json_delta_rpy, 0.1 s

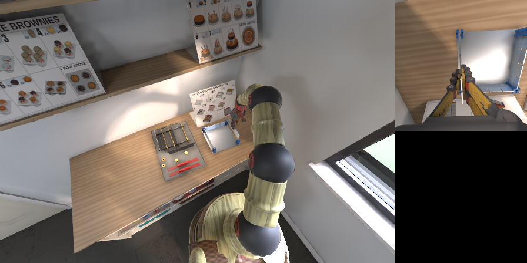R 709 -166 934, 0 0 -100, -28 96 0, 2. Base. Camera 53 182 1866, 56 -5 -83, -9 -100 0

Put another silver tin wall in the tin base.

{"arm": {"position": {"x": -0.3, "y": 0.4, "z": -1.7}, "grip": 0.00}}
